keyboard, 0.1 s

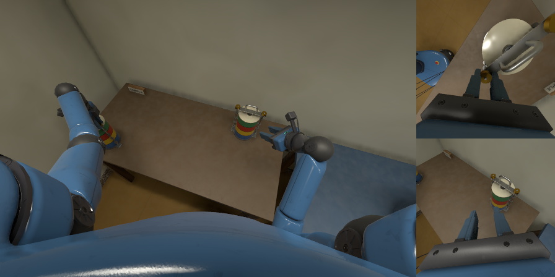R 242 589 368, -34 66 67, 85 -9 53, 36. L -557 716 494, 0 100 0, -17 0 99, 24. Base. Camera 1697, 0 87 50, 100 0 0

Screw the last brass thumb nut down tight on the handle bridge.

L> z15
